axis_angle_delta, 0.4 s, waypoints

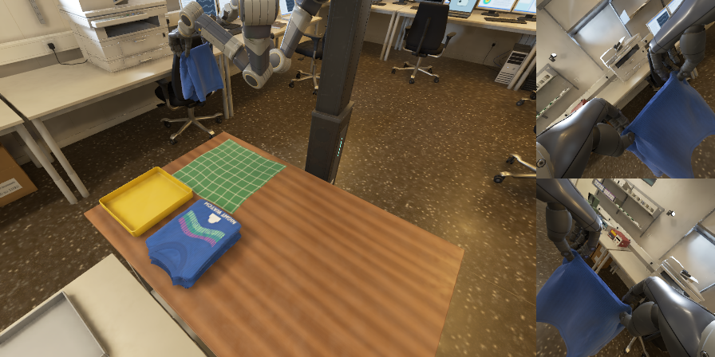R 564 -92 1132, 23 8 -97, 92 32 24, 1, tips 14 43 121, 22 59 125, 4 60 124, -12 56 122, -28 57 109. L 563 66 1132, 23 -8 -97, -92 31 -24, 1, tips 19 -41 123, 20 -59 126, 4 -57 125, -12 -52 122, -28 -54 109. Base. Camera -378 918 1514, 38 -63 -68, -85 -52 1

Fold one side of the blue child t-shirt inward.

right position: -0.1 -0.1 0.1; rotation: -0.52 -0.74 -0.42 0.1; gripper: 0.0; thumb: 0.3 0.8 -0.3; index: -0.1 -0.8 -0.3; middle: 0.0 -0.3 -0.1; ring: 0.0 0.0 0.0; little: 0.0 0.0 0.0
left position: -0.1 0.0 0.1; rotation: -0.43 -0.88 -0.18 0.1; gripper: 0.0; thumb: -0.2 -1.2 -0.5; index: 0.0 1.1 -0.4; middle: 0.1 0.4 -0.1; ring: 0.0 0.0 0.0; little: 0.0 -0.1 0.0
base: 0.1 -0.3 -5.0
